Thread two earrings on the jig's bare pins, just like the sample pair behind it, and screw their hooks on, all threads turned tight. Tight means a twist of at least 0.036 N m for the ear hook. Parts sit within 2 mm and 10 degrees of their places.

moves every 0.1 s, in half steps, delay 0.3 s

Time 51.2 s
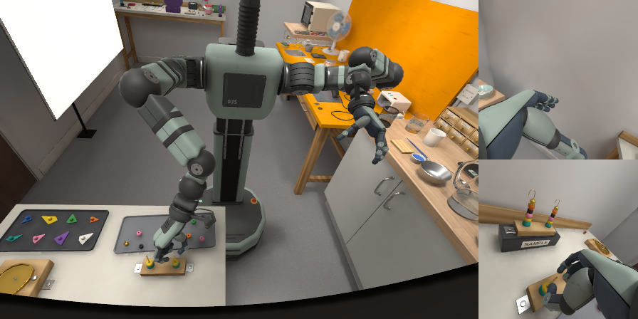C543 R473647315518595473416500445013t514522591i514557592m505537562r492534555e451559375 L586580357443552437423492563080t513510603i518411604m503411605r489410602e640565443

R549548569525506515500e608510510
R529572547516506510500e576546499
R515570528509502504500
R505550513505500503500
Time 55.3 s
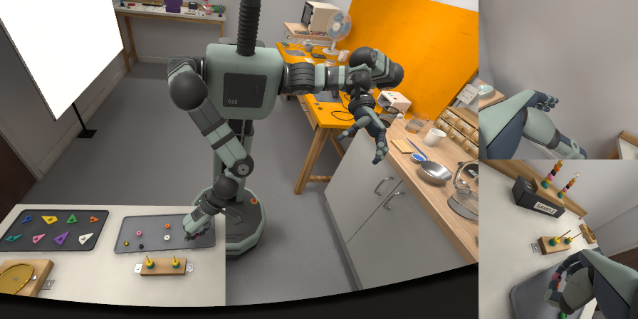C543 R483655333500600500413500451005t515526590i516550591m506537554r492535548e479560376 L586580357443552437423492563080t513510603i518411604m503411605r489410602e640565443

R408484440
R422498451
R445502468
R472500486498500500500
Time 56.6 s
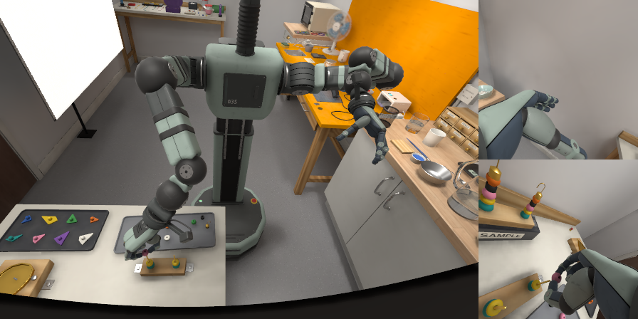C543 R455643314500600500413500451005t515526590i516550591m506538553r492536548e461554376 L586580357443552437423492563080t513510603i518411604m503411605r489410602e640565443

R495518505
R497516504
R498516502
R498520502
R498530502
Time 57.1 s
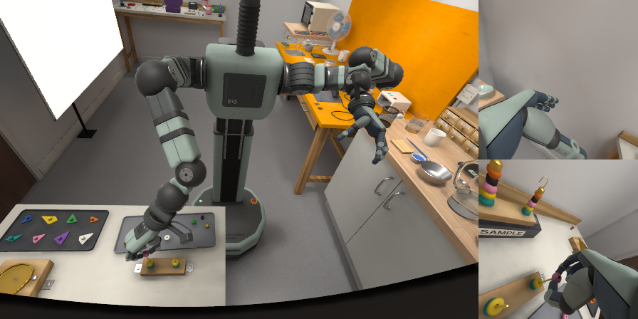C543 R455646314500600500413500451005t515526590i516550591m506538553r492536548e461555376 L586580357443552437423492563080t513510603i518411604m503411605r489410602e640565443

R498540502
R500534502
R500522502
R497510504
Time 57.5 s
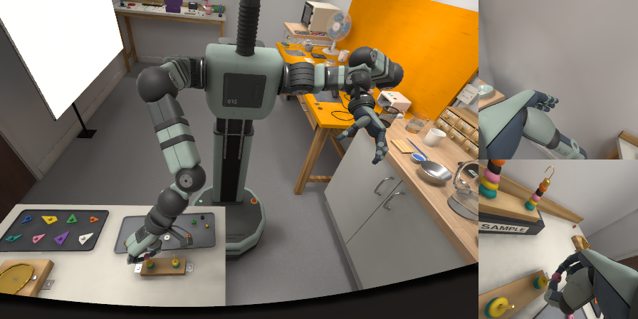C543 R455651314500600500413500451005t515526590i516550591m506538553r492536548e462559375 L586580357443552437423492563080t513510603i518411604m503411605r489410602e640565443

hold
hold
hold
Rt500505498i500495498
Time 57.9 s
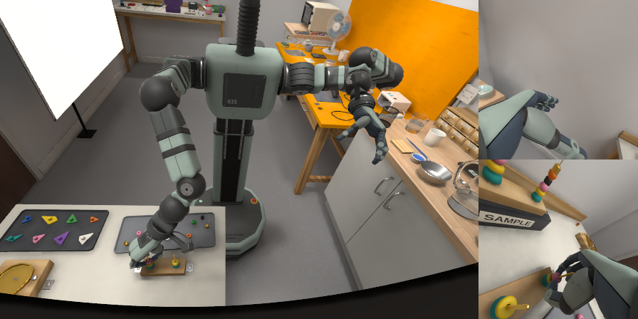C543 R455657314500600500413500451005t515526590i516550591m506538553r492536548e462563374 L586580357443552437423492563080t513510603i518411604m503411605r489410602e640565443

Rt500502499i500498499
Rt500499500i500501500
hold
Rt500499500i500501500
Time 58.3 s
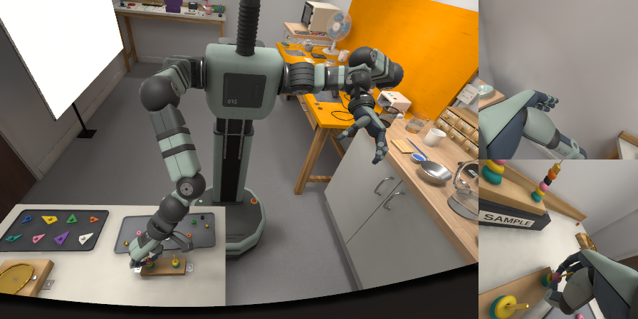C543 R455657314500600500413500451005t515526590i515550591m506538553r492536548e462563374 L586580357443552437423492563080t513510603i518411604m503411605r489410602e640565443

Rt500499500i500501500
Rt500496500i500503500
Rt500495500i500504499
Ri500504500m500500501r500500501
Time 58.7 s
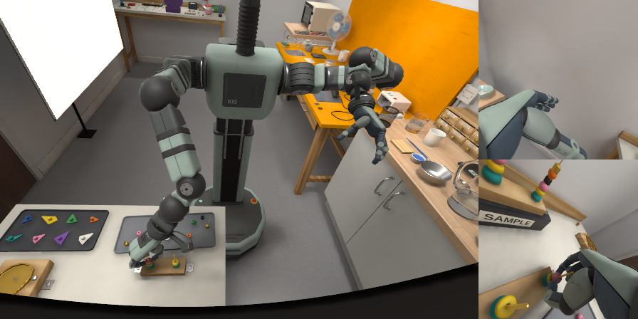C543 R455657314500600500413500451007t515525590i515552592m506538553r492536548e462563374 L586580357443552437423492563080t513510603i518411604m503411605r489410602e640565443

Rt499500500i499503500m500499504r500499504
Rm500498506r500498505
Rm500499506r500498505
R500494502m500500505r500499504
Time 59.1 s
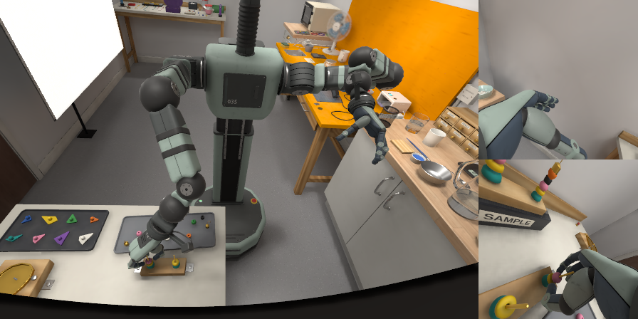C543 R455657314500600500413500451014t515520590i515556591m506538553r492536548e462563374 L586580357443552437423492563080t513510603i518411604m503411605r489410602e640565443

R500474502m500500504r500500503
R497454504
R491446514496500497500
R481458531491500494500
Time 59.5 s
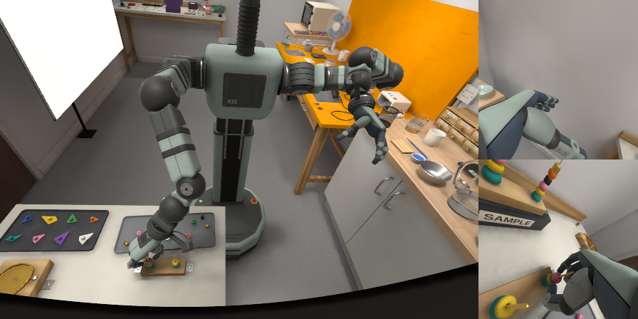C543 R455657314500600500413500451013t514522590i514557591m506536560r492533553e462563374 L586580357443552437423492563080t513510603i518411604m503411605r489410602e640565443

R461494559482500490500
R447534587474500487500
R443552597471502484500
R448552593473502482500e410520520
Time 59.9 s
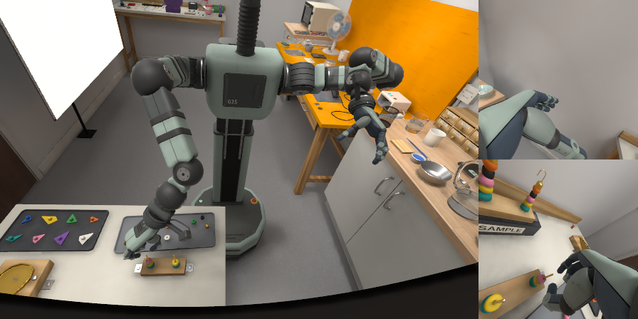C543 R453647317502600497413500451012t514522590i514557591m506536562r492534555e457553377 L586581357443552437423492563080t513510603i518411604m503411605r489410602e640565443

R463540572478500487500e429526516
R475528550486500491500e455522511
R487514526493500496500
hold
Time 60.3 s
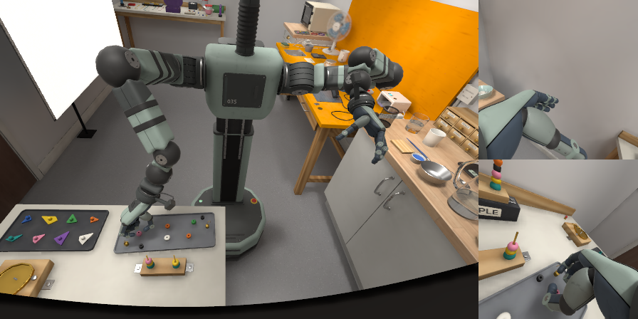C543 R442656336513596477413500451012t514522590i514557591m506536562r492534555e437552381 L585580357443552437423492563080t513510603i518411604m503411605r489410602e640565443

hold
hold
R500498502
hold
